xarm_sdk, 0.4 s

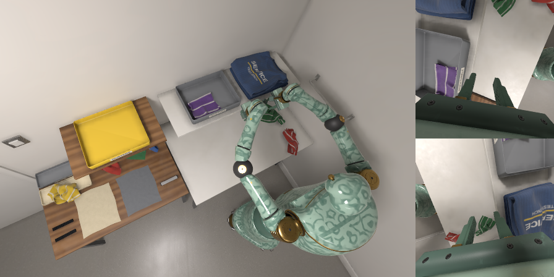R 622 -98 1287, 34 11 -93, 94 1 34, 40. L 621 78 1286, 34 -10 -94, -94 0 -34, 39. Base. Camera 218 610 2344, 32 -24 -92, -46 -89 7
right.set_servo_cartesian([622.2, -98.3, 1286.5, 160.0, -5.8, 92.6])
right.set_gripper_position(312)
left.set_servo_cartesian([620.5, 77.6, 1286.0, -160.2, -5.7, -91.9])
left.set_gripper_position(303)
base.move(0.0, 0.0, 0.0)

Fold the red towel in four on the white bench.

right.set_servo_cartesian([607.1, -112.8, 1255.5, 159.0, -5.2, 91.2])
left.set_servo_cartesian([619.6, 77.7, 1287.2, -160.1, -5.7, -91.9])
base.move(0.0, 0.1, 0.0)
